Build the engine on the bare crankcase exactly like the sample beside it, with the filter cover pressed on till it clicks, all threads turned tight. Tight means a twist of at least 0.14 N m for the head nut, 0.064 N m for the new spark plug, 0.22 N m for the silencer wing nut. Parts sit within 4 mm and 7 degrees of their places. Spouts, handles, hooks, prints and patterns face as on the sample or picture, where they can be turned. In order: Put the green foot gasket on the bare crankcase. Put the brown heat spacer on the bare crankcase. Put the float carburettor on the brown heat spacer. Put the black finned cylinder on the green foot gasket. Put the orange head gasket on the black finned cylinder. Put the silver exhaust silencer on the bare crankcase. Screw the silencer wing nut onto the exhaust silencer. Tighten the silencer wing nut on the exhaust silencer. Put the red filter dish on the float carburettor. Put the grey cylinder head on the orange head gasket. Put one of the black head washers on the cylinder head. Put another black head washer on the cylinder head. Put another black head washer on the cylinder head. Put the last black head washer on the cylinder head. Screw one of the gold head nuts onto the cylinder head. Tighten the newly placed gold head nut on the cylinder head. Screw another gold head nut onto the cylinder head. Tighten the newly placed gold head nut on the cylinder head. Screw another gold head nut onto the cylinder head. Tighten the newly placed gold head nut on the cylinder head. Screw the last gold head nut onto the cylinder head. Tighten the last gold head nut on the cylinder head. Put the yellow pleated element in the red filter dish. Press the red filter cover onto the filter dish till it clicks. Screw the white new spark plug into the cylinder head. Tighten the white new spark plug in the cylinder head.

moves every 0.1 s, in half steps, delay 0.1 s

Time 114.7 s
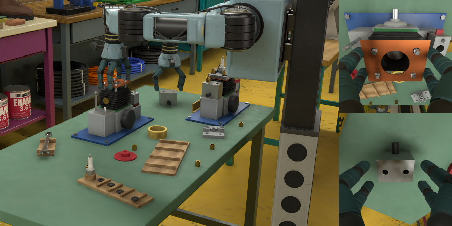C519 R502645756500600500401500484075t519454631i519546631m481546632r481454632e573565771 L457622683501600500545499589091t519553631i519446632m481446631r481554632e479562610

R502528499 L500522497
R500526497 L500520497
R500522497 L502514499500500500500
L500508497
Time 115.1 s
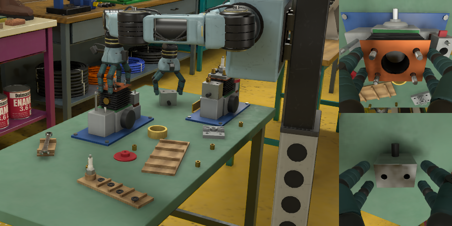C519 R502650756500600500401500484075t519454631i519546631m481546632r481454632e572566770 L457626683501600500545499589091t519553631i519446632m481446631r481554632e479564610

R502506499 L500504497
hold
hold
hold
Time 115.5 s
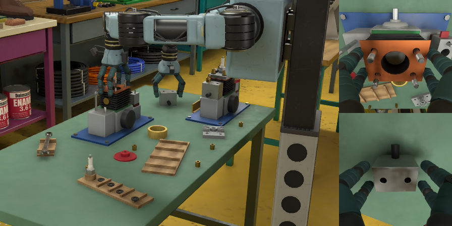C519 R502652756500600500401500484075t519454631i519546631m481546632r481454632e571567770 L457627683501600500546500589091t519553631i519446632m481446631r481554632e479564610

Rt500505500i500496500m500496500r500503500 Lt500493501i500510501m500512501r500491501
Lt500498501i500503501m500504501r500497501
Rt500505500i500496500 Lt500501500i500499500m500499500r500501500
Rt500505500i500496500m500496500r500504500 Lt500503500i500497500m500497500r500503500
Rt500505500i500496500m500496500 Lt500504500i500496500m500495500r500504500
Rt500505500i500496500m500496500r500504500 Li500496500
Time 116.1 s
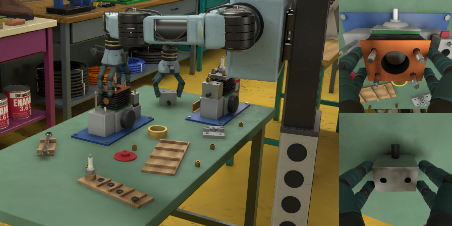C519 R502652756500600500401500484066t519460631i519542631m481542631r481457632e571567770 L457627683501600500545500589095t519555631i519444632m481444631r481555632e479564610

Rt499500500i500495500m500496500r500504500 Lt500504500i500499500r500501500
Rt500499500i500500499m500496500r500504500 Lt500502500r500501500
Rm500501500r500504500 Li500500499
Rt500501500i500499500m500499500r500501500 Lr500501499
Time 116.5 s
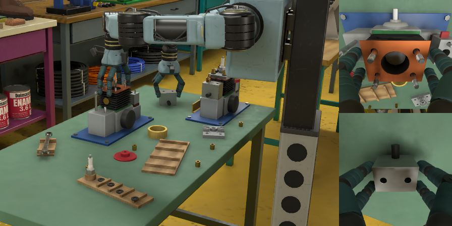C519 R502652756500600500401500484063t518461631i519540631m481540632r481461632e571567770 L457627683501600500545499589102t519560631i519441631m481440631r481559632e479564610

Rt500509499i500486499m500487498r500513498 Li500499500
Rt500517497i500474496m500475495r500524495
Rt500521496i500468493m500468492r500532492
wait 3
L503498498
L503490498
L502478496
L502458496
